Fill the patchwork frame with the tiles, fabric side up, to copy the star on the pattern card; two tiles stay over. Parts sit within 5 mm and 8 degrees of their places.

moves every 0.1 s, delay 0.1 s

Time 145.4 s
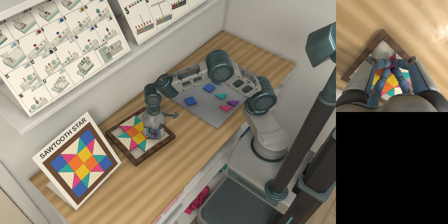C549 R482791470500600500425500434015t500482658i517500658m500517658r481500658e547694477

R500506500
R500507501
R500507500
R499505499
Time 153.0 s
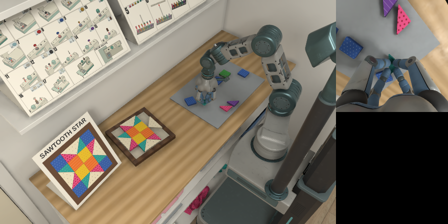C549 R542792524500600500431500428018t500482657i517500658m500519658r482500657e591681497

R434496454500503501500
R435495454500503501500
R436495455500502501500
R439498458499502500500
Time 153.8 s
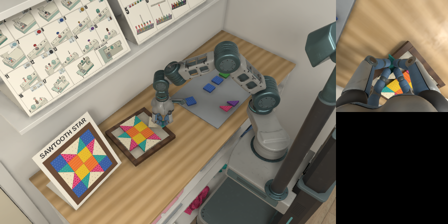C549 R490790487501600500426501433018t500482657i517500658m500519658r482500657e553692485

R488502493
R496500498
hold
R500500500
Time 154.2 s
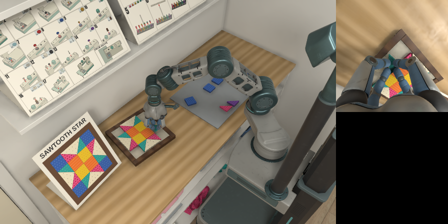C549 R483791483500600500425500434018t500482657i517500658m500519658r482500657e548694483

hold
R500501500
R501503500
R502506500500499500500
R501508500
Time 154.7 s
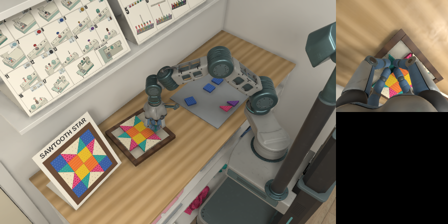C549 R483791483500600500425500434018t500482657i517500658m500519658r482500657e548694483

R500507500
R498505501
R496503501
R497503500
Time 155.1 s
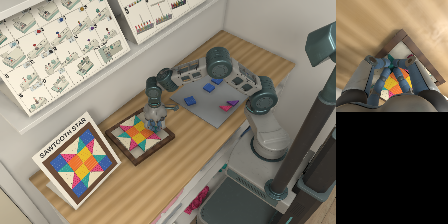C549 R483794483500600500426500433018t500482657i517500658m500519658r482500657e547695483

R499504500
hold
hold
hold
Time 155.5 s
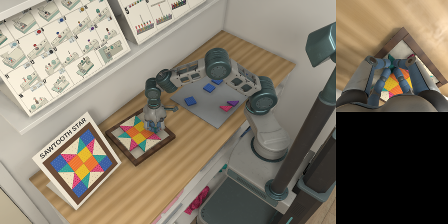C549 R482795483500600500426500433018t500482657i517500658m500519658r482500657e546696483

hold
Rt500503499i497500498m500496498r503500498
Rt500499500i501500499m500500499r500500499
Rt500497500i504500500m500502500r497500500
Ri505500500m500503500
Ri504500500
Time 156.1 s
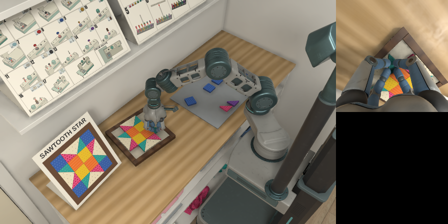C549 R482795483500600500426500433019t500481657i518500657m500519657r481500657e546696483

Rm500501500
hold
hold
R502495501t500496500i504500500m500504500r496500500
R505490502
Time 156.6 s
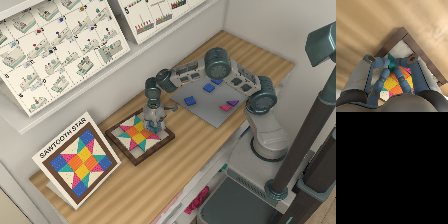C549 R482795483500600500426500433023t500479657i521500657m500521658r479500657e546696483

R514489506t500496500
R525491511r498500500
R540494517500499500500
R552496522
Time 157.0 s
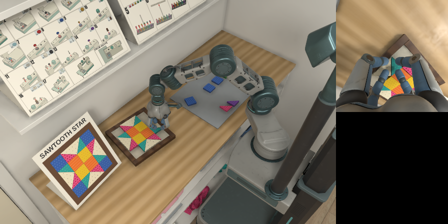C549 R488791486500600500426500433032t500475657i525500657m500525658r475500657e552692484

R564498527500499500500
R571499530500499499500
R574499531500499499500
R574500531500498499500e557486506
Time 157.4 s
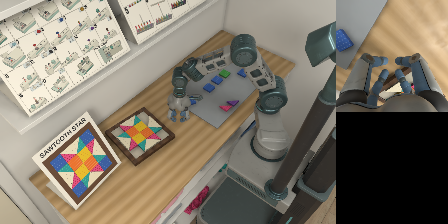C549 R515790497499600500427500432032t500474657i525500657m500525658r475500657e573683488

R575500532
R575500532500499499500
R570502530500499499500
R564504527
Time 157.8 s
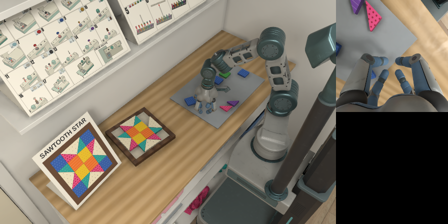C549 R547790510499600500428500430032t500474657i525500657m500525658r475500657e598677490

R552505522500499499500
R540505517
R525504511
R513503506
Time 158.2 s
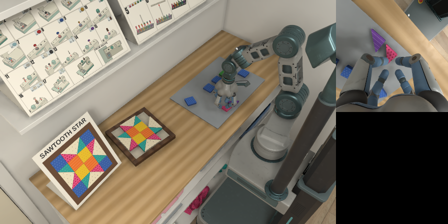C549 R570792520499600500429500429032t500474657i525500657m500525658r475500657e612676490

R505502502
hold
R500500500
hold
R500501500
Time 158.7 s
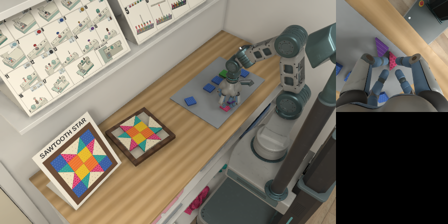C549 R574793521500600500429500429032t500474657i525500657m500525658r475500657e613676490

R500507500
R500513500
R499513500
R499510500
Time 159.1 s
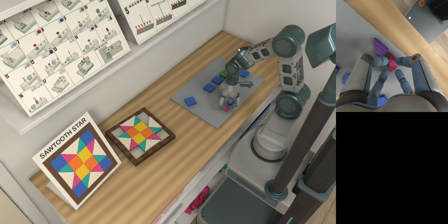C549 R574797521500600500429500429032t500474657i525500657m500525658r475500657e611676492

R500505500
hold
R500500500
hold
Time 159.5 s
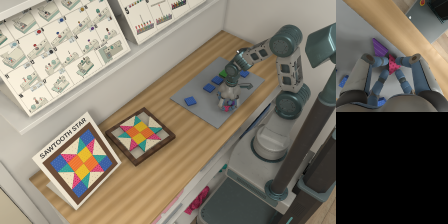C549 R574799521500600500429500429032t500474657i525500657m500525658r475500657e609677493

Rt500505500i495500500m500495500r505500500
hold
Rt500505500m500495500
Rt500505500i501500500m500500499r505500500
Rt500505500i501500500m500501500r505500500
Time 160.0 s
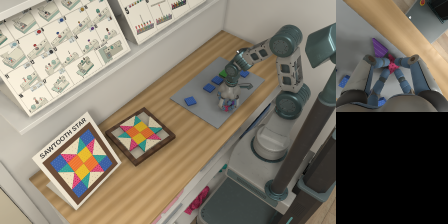C549 R574799521500600500429500429024t500479657i522500658m500522658r479500657e609677493

Rt500505500r505500500
Rt500505500r505500500
Rt500500499r505500500
Rt500502499i498500499m500498499r502500499
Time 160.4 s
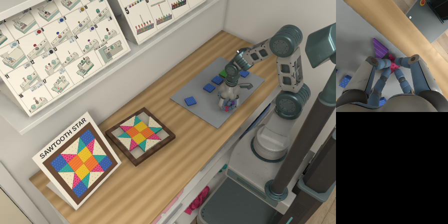C549 R574799521500600501429500430020t500484658i523500658m500523658r483500658e609677493

Rt500504498i494500498m500494498r505500497
hold
Rm500495498
hold
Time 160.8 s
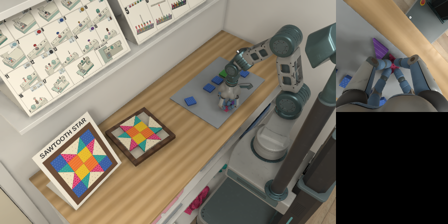C549 R574799521500600501429500429015t500485657i520500657m500519657r485500657e609677493

hold
R500492499
R499484499
R494483499500503500500
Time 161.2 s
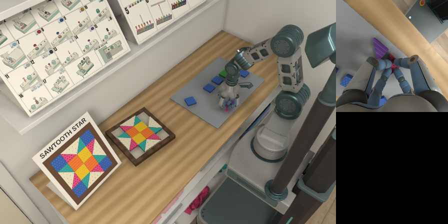C549 R574797521500600500429500429015t500486657i520500657m500520657r486500657e610677492

R486488497499506500500
R473493494499512500500
R460497490500518500500
R446499487500525500500
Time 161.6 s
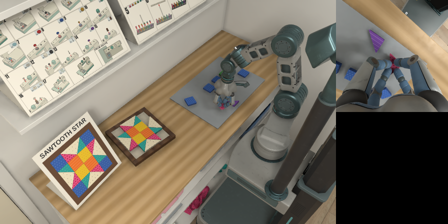C549 R565792519500600500420500440015t500486657i520500657m500520657r486500657e610676491

R435500484500530500500e458511506
R428500482500533500500e452515504
R425499481500535500500
R422497481500535501500
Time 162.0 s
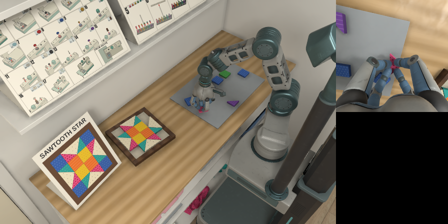C549 R537792512501600500402501481015t500486657i520500657m500520657r486500657e592680493

R422496481500536501500
R423495481500536501500
R424497482500535501500
R428500483500533501500
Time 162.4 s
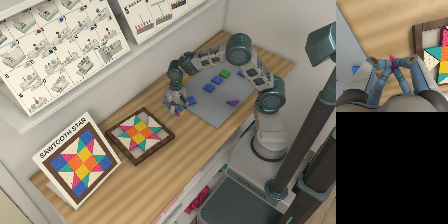C549 R503790504501600500406501533015t500486657i520500657m500520657r486500657e567687492

R434502484500531501500e450527493
R446502487500525501500
R459502490501519501500
R474502494501512501500
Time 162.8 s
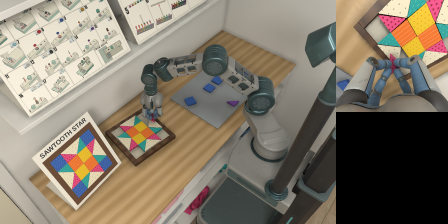C549 R477790498501600499427501569015t500486657i520500657m500520657r486500657e545698490

R486501497500507501500
R496500500
hold
hold
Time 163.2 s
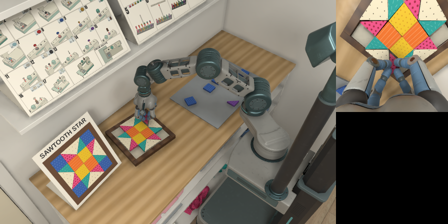C549 R472791497501600500434501575015t500486657i520500657m500520657r486500657e538701488

R500503500500500501500
R500506500
R501507500
R500507500
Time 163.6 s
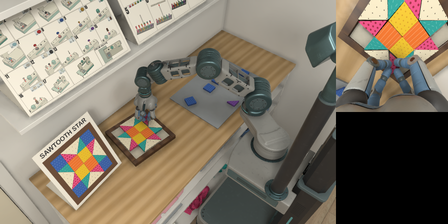C549 R472793497500600500434500575015t500486657i520500657m500520657r486500657e538701488

R501506498
R502504496
R502502496
R500502498
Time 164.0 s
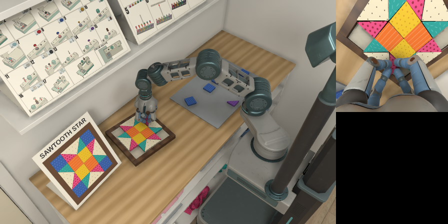C549 R472795495500600500434500575015t500486657i520500657m500520657r486500657e538702488

hold
hold
hold
Rt500501499i497500499r502500499
Rt500499499i498500499m500499499r500500499
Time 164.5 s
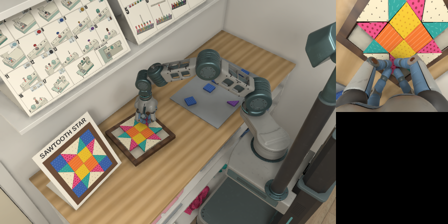C549 R472795495500600500434500575015t500486657i520500657m500520657r486500657e538702488

Rt500494500i501500500m500501500r495500500
Rt500491501i502500500m500503501r491500501
hold
Ri502500501
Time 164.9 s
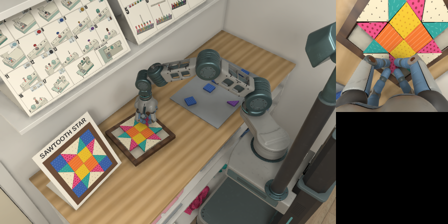C549 R472795495500600500434500575023t500479657i521500657m500521657r481500657e538702488

hold
Rm500501500
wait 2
R502495502501501500500t500491500i509500500m500509500r491500500
R505490504
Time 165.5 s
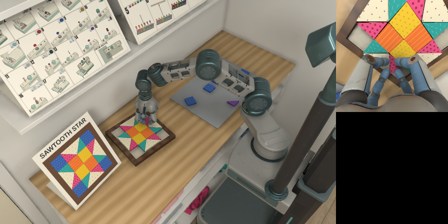C549 R472795495500600500434500575027t500477657i523500658m500523657r477500657e538702488

R514488509500502500500
R524490516500504500500
R538494526500507500500
R549497534499509500500
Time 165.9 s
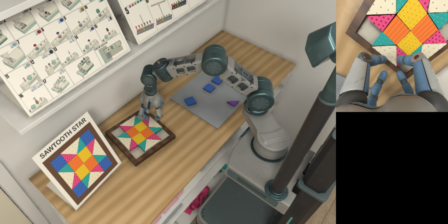C549 R480791501499600501438499578044t500468657i532500658m500531657r468500657e544697489

R559499541499510499500
R564500544500510499500e547486519
R564501544500511500500e548489518
R560503541500510500500
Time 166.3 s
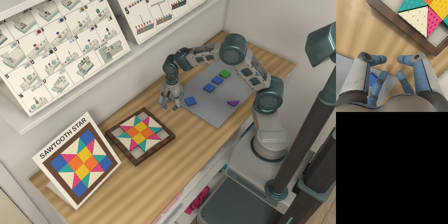C549 R505790518499600500450499587045t500468657i532500658m500532657r468500657e563690497

R549505534500508499500
R538505526500507499500
R524504517
R513503509500502499500
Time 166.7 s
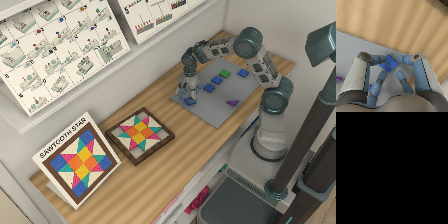C549 R525792531499600500461500592045t500468657i532500658m500532657r468500657e577687503

R505501504500501499500
hold
R500500500
hold
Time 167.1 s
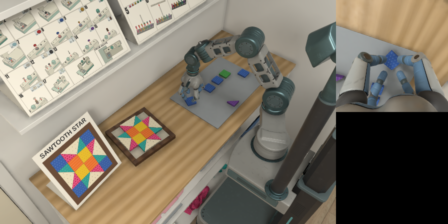C549 R528793533500600500462500592045t500468657i532500658m500532657r468500657e579687504

hold
hold
R500507499
R500514499
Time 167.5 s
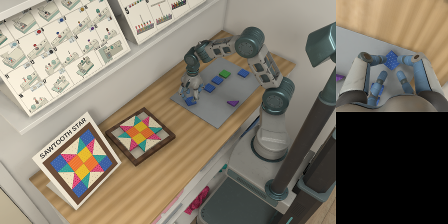C549 R527793533500600500462500592045t500468657i532500658m500532657r468500657e579687504

R500514499500499500500
R500509499
R500504499
hold
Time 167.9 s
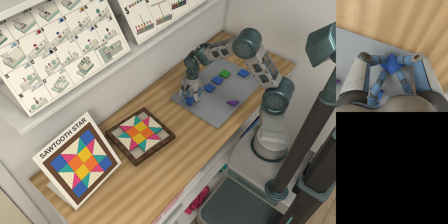C549 R527798532500600500461500592045t500468657i532500658m500532657r468500657e577689505

R500500500
hold
Rt500505500i494500500m500495500r505500500
hold
Rt500505500i494500500m500495500r505500500
Rt500505500i494500500m500495500r505500500
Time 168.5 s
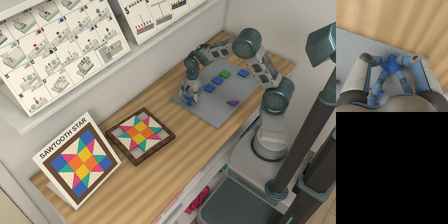C549 R527798532500600500461500592037t500472657i527500658m500528658r472500657e577689505

Rt500505500i494500500m500495500r505500500
Rt500505500i494500500m500495500r505500500
Rt500505500i494500500m500498500r501500500
Rt500503499i495500498m500496498r505500498
Rt500504498i493500496m500494497r506500497
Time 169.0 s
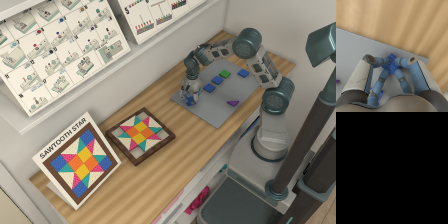C549 R527798532500600500461500592029t500476658i523500658m500525658r475500658e577689505

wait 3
R500492500
R499484500
R494483498500499500500
R488488495500498500500
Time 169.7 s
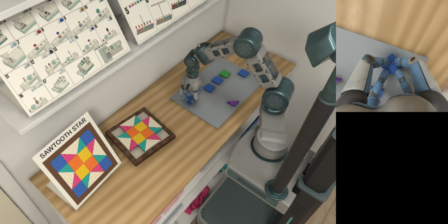C549 R527795532500600500461500592029t500476658i523500658m500525658r475500658e578687504

R476494489500497500500
R464496484500495500500
R450496479500492500500e467512494
R441496474500491500500e460517492
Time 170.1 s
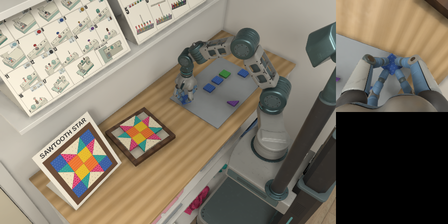C549 R517791528500600500457500590029t500476658i523500658m500525658r475500658e572688502

R435496471500491500500
R432496470500490500500
R434498471500490501500
R440501474500491501500
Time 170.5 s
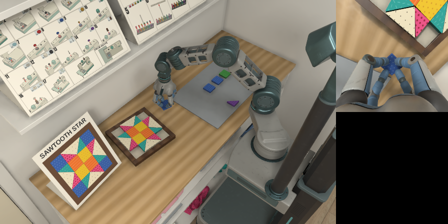C549 R490790517501600500444501583029t500476658i523500658m500525658r475500658e553695498

R451502479501493501500
R462503483501494501500
R477502490
R488501495500498501500
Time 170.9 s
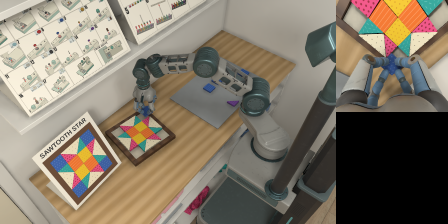C549 R468790507500600500435500576029t500476658i523500658m500525658r475500658e535703492

hold
R499500500
hold
hold
R500503499500501500500
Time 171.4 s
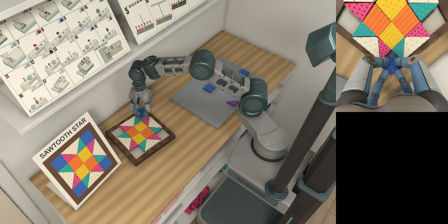C549 R465791506500600500434500575029t500476658i523500658m500525658r475500658e533705491

R500506499
R500508499500501500500
R500507499
R501505498
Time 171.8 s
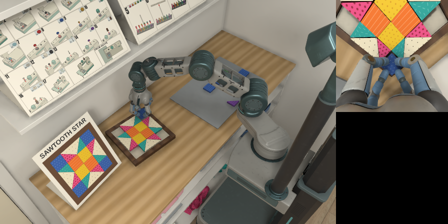C549 R465793505500600500435500576029t500476658i523500658m500525658r475500658e532706491

R501504496
R501503497
R500503499
R500502501
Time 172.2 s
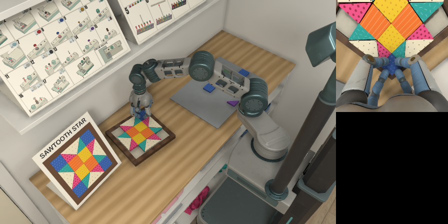C549 R465795504500600500435500576029t500476658i523500658m500525658r475500658e532706491

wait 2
Rt500503498
Rt500502498i496500498m500496498r504500498
Rt500498499i501500499m500500499r500500499
Rt500496500i504500500m500503500r498500500
